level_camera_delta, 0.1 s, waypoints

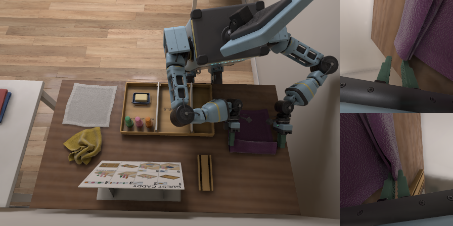R 346 1129 305, -2 51 -86, 0 -86 -51, 7. L 617 1126 294, 0 50 -87, 1 87 50, 22. Base. Camera 1157, 1 92 39, 100 -1 0

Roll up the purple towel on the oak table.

R500500500500500500513 L500500500501500499500 B500500500
